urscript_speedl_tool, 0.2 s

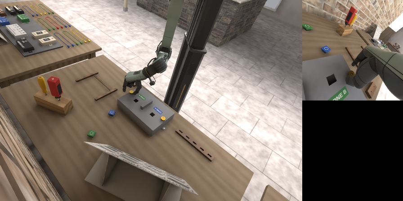R -6 752 798, -8 100 0, -98 -8 16, 27, tips 21 25 147, 18 92 154, 8 53 90, -13 48 79. Base. Camera 835, 12 71 70, 99 -17 0

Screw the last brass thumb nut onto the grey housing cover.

speedl(in_tool([0.000, 0.000, 0.000, 0.00, 0.00, 0.00]), a=5)
rq_move(203)
set_thumb([-0.004, 0.016, 0.008])
set_index([0.000, 0.000, 0.000])
set_middle([0.000, 0.000, 0.000])
set_ring([0.000, 0.000, 0.000])
set_base([0.000, 0.000, 0.00])
